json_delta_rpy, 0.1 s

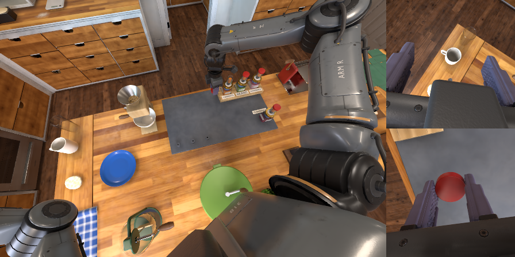R 488 -421 1099, -5 -11 -99, -90 43 0, 38. L 685 472 1422, 71 0 -70, 0 -100 0, 94. Base. Head -39 69. Camera 203 -35 1689, 28 -23 -93, -63 -77 0

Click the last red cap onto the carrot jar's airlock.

{"right": {"position": {"x": 1.0, "y": -22.9, "z": 6.2}, "rotation": {"roll": 1.1, "pitch": -0.5, "yaw": 0.1}, "grip": 0.30}}
